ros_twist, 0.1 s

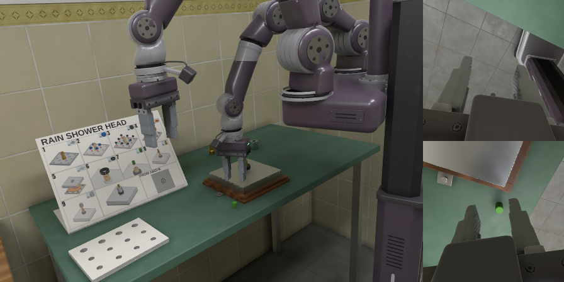R 287 194 90, 0 0 -100, -97 -25 0, 38. L 261 492 311, 0 -1 -100, -1 -100 1, 52. Base. Camera -255 953 510, 60 -74 -31, -79 -61 -10

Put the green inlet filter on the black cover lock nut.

right_twist: {linear: {x: -0.038, y: 0.091, z: -0.117}, angular: {x: 0.04, y: -0.04, z: 0.69}}
right_gripper: {position: 0.038}
left_twist: {linear: {x: 0.000, y: 0.000, z: 0.000}, angular: {x: 0.00, y: 0.00, z: 0.00}}
left_gripper: {position: 0.052}
cmd_vel: {linear: {x: 0.000, y: 0.000}, angular: {z: 0.00}}
